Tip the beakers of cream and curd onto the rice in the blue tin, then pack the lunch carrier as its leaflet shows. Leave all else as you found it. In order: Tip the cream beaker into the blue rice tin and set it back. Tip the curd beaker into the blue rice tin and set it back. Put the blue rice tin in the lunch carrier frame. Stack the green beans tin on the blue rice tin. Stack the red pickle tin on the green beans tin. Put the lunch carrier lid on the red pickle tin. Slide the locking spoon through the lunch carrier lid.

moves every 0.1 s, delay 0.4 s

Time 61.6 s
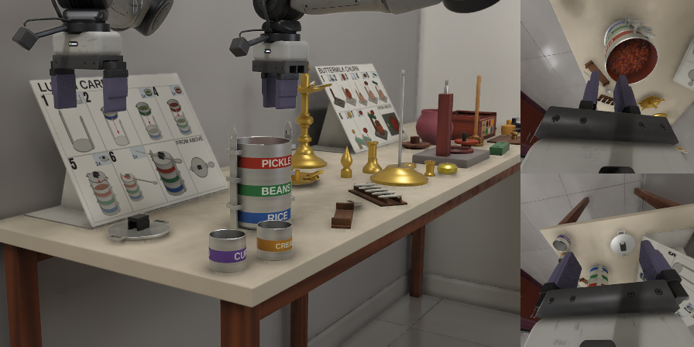C511 R435524508500600500415500553094e442480589 L508527550499600501441499581026e574472502

R500481499e501479500 L500482500e500480501
R500489500e502483500 L500489500e500485502
hold
hold
hold
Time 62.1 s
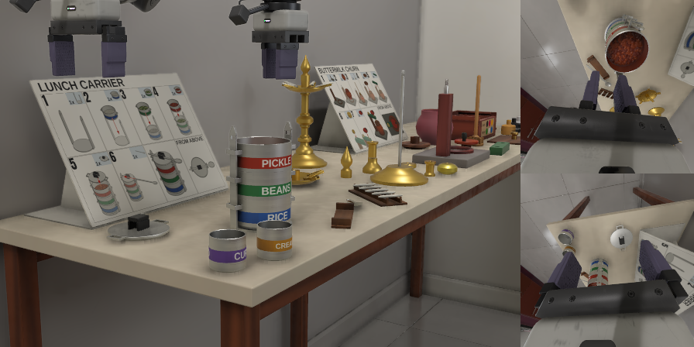C511 R435512508500600500415500553094e442468589 L508515550499600501441499581026e574461501

hold
hold
R500505504500500500460 L506499495
R502512508500500500460 L512498487
R505524515500499500460 L522497476
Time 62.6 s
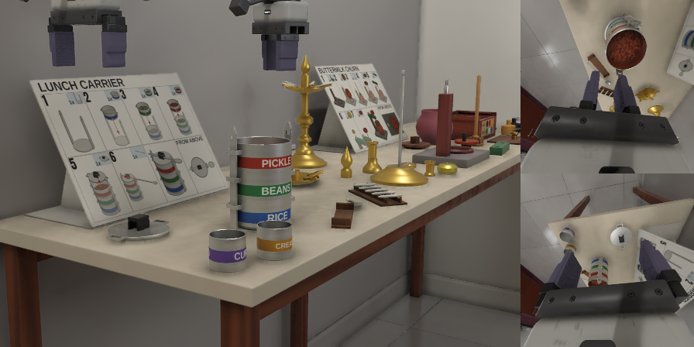C511 R435509508500600500415500553094e442464589 L508512550499600501441499581026e574457502

R507533520 L530496468500499499500
R508540526 L535496463
R508543528500499500461 L533496465499500499500
R508545528 L525496472
R508544528500499500500 L516497483
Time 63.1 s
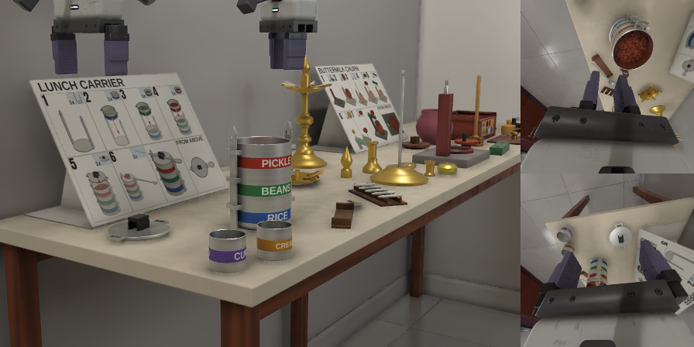C511 R436514511500600500415500553094e443467593 L513511545499600501441499581026e581454499

R507544528500499500500 L508499492
R507544528
R508544528500499500500
R508544528500499500500
R507541527500499500500
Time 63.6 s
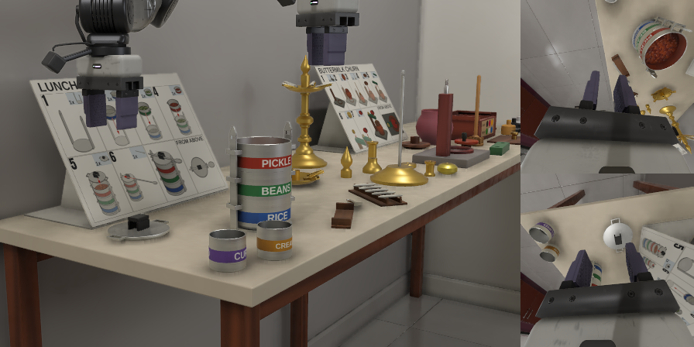C511 R440536525500600500414500552050e445477606 L527509529500600500441500581026e599445495

R506537524500499500500
R504527517
R503517511
R502507504 L500500499
hold
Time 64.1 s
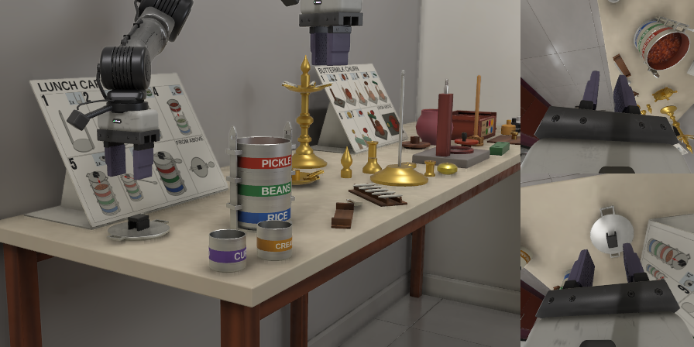C511 R444559539500600500413500550047e450484616 L528509529500600500441501581026e600445495

hold
hold
R500504500
R500510500
R500519500
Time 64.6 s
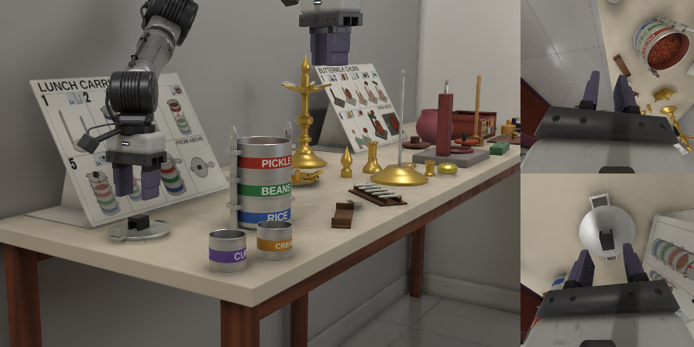C511 R445567545500600500413500550047e452486618 L528509529500600500441501581026e600445495

R500524500
R500524500
R500520500499500499472
R499514500
R499509500500500500500
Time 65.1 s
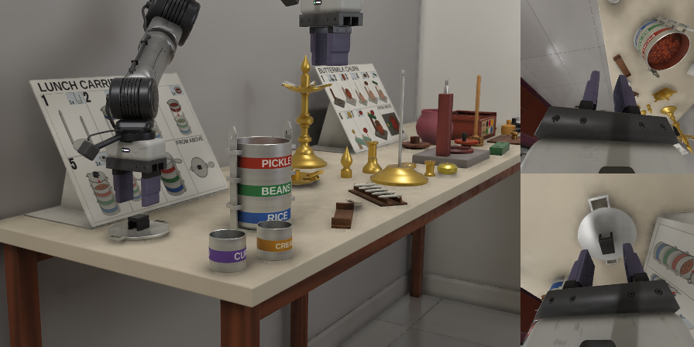C511 R445571545500600500413500550047e454486616 L528509529500600500441501581026e600445495

hold
hold
R500500501
hold
hold
